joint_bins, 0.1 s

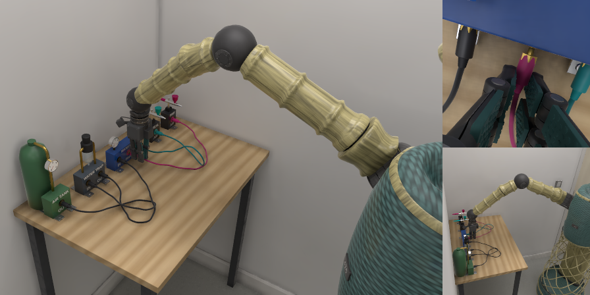R joints 119 16 -22 73 17 -46 -15, 831 -588 900, 1 0 -100, -36 -93 0, 12. Torso joints 682. Base. Camera 478 685 1856, 4 -82 -57, -99 -11 9

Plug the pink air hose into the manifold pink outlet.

128 128 128 128 128 128 128 0 128 128 128 128
